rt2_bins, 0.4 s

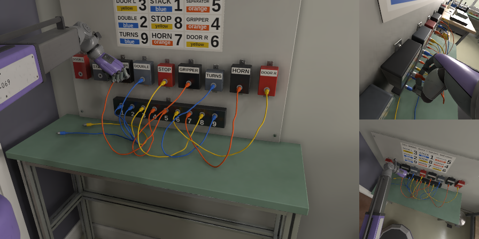R 788 283 1012, 29 22 -93, 29 -95 -14, 0, tips 18 36 104, 19 59 103, 7 32 70, -8 29 64, -17 31 56. Base. Camera -23 -525 1367, 76 49 -42, 53 -85 -1

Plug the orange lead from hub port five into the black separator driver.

0 134 131 129 128 128 128 255 128 131 126 128 126 126 128 128 128 128 128 128 128 128 128 128 128 128
